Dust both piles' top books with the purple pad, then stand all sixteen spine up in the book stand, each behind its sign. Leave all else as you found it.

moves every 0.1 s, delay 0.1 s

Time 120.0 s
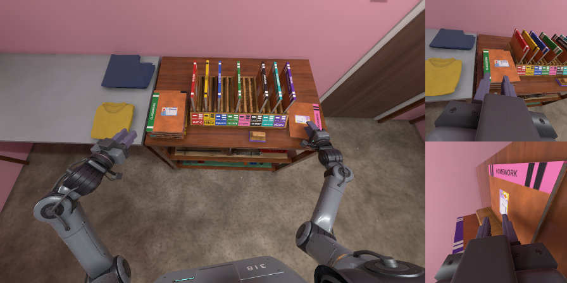C569 R627684344499537593508592463028e585650219 L421635311522544587597500476028e421649192

R502513501
R500507500
R500503500499501500500
hold
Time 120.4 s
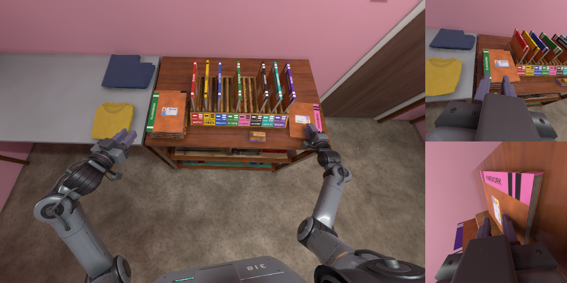C569 R629690344498536593501593464027e586649221 L421635311521544587597500476028e422649192

hold
R498503490
R497503479
R495504468
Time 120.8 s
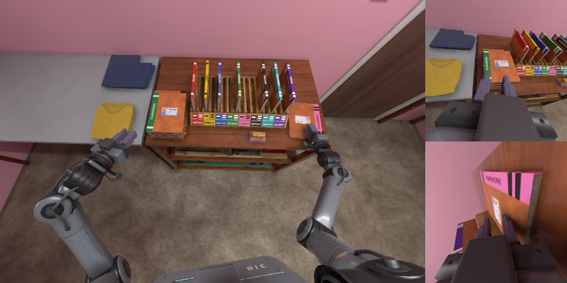C569 R629690343499536593500593464027e585649219 L421635311522543587597500476028e422649192

R494504462
R494504463
R495502468
R496495477
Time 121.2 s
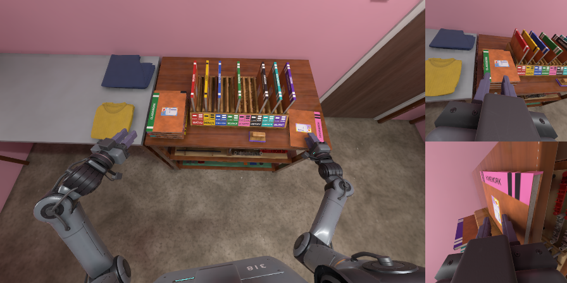C569 R628690329499536593500593464027e581650208 L421635311522544587597500476028e422649192

R499488484
R508489479503499500500
R517496468505499500500
R520501460506500500500
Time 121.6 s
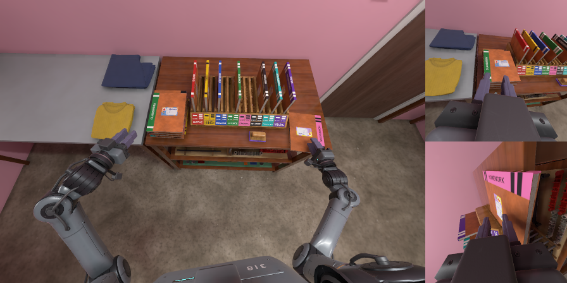C569 R628686319499535594500594465028e579650200 L421635311522544587597500476028e422649192

R519503461508500500500
R514511472512500500500
R509520483516500500500
R504522495518500500500
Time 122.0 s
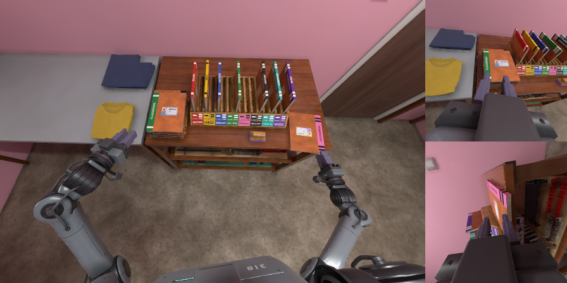C569 R636688304499523597500597477028e582648192 L421635311522544587597500476028e421649193

R502519505517500500500
R503511517510500500500
R504504524503500500500
R503500521
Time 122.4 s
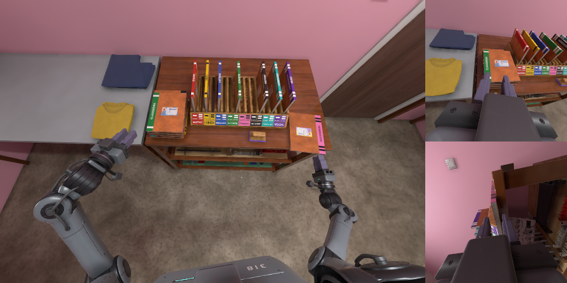C569 R638696305499500600500600500028e590647201 L421635311522544587597500476028e422649193

R502500513
R500501505
hold
R500500500
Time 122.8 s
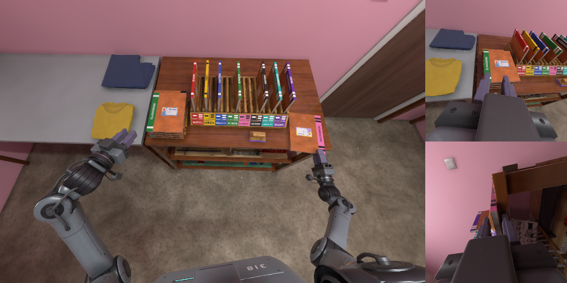C569 R639696312499500600500600500028e593647206 L421635311521544587597500476028e422649192

hold
R500500500500500500472
R500500500
hold
hold
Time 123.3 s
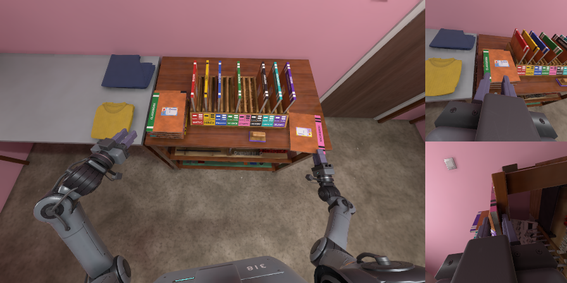C569 R639696312499500600500600500022e593647206 L421635311522544587597500476028e422649192

hold
hold
R500498501
R500489501
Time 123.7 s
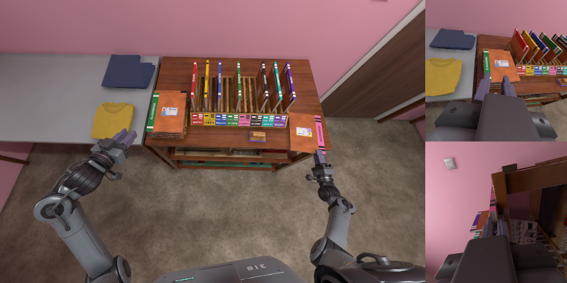C569 R639696312499500600500600500012e593647206 L421635311522544587597500476028e422649192

R500477502501501499500
R499461505503502496500
R497449508504503494500
R497444510504503493500
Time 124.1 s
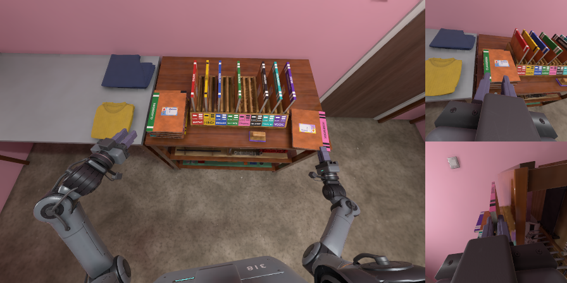C569 R638684313501501600505600499012e587649202 L421635311521544587597500476028e422649193

R497443510504503492500
R497443510504504492500
R496443511504503492500
R493445513504502491500
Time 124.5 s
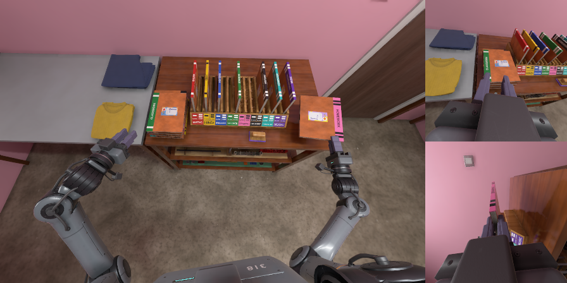C569 R637660317507499600516599500012e576650200 L421635311521544587597500476028e422649192

R489446514504502490500
R483450516503501488500
R476454518501500487500
R470458520500499487500e492502513
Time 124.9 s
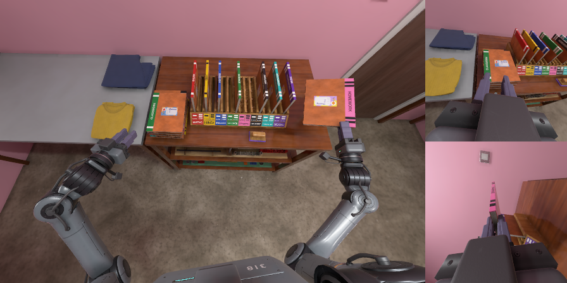C569 R631638324509496600533594501012e573651202 L421635311521544587597500476028e422649192

R465462522500498486500
R461467524499497485500
R459471524498496485500
R457476524497495485500
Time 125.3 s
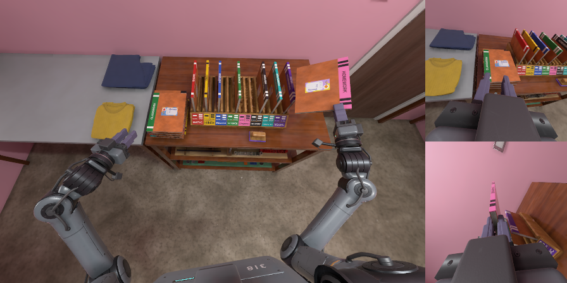C569 R615623334505500600553585498012e571652207 L421635311521544587597500476028e422649192

R455479524497495485500
R453483524497495485500
R451486524496495485500
R451488524496495486500
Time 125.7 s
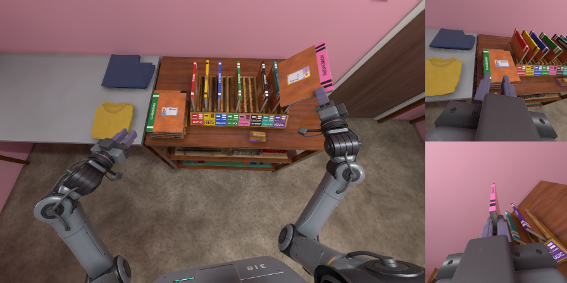C569 R594615344499508600572569496012e570652216 L421635311521544587597500476028e422649192

R452488524496494486500
R452490525496494485500
R452492526496495484500
R453497526495495484500
